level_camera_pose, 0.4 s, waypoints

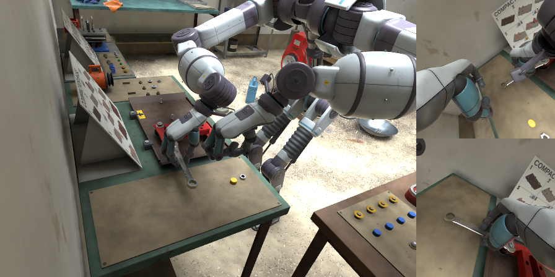R -25 550 663, 2 100 -4, -93 0 -36, 14, tips 21 39 153, 33 73 154, 9 74 154. L 102 433 540, -1 100 0, 93 1 37, 16, tips 24 -33 133, 26 -84 135, 9 -54 93. Base. Camera 608, 7 57 82, 99 -12 0
R494638416502600496407500464014t500500500i500500500m500500500 L525608385499600500593501537016t500500500i500500500m500500500 B500500500

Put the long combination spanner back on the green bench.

R492638415502600496405500468000t504525492i499493498m500492496 L525608385499600500593500537016m500500499
